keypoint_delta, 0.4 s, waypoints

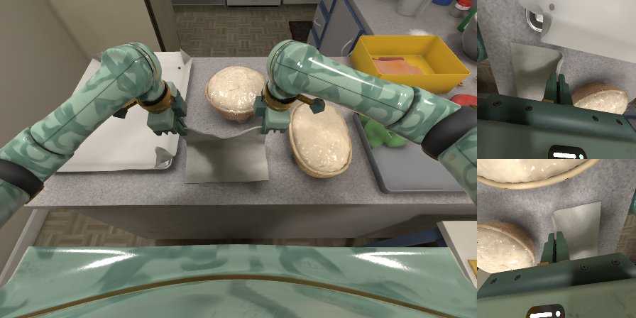R 71 430 342, -11 98 14, 3 14 -99, 3. L -150 430 337, 16 98 14, -3 -14 99, 3. Base. Head 0 60. Camera 548, 0 87 50, 100 0 0

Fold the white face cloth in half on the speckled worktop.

R501520456500493525500499517 L501521455500493526500499518
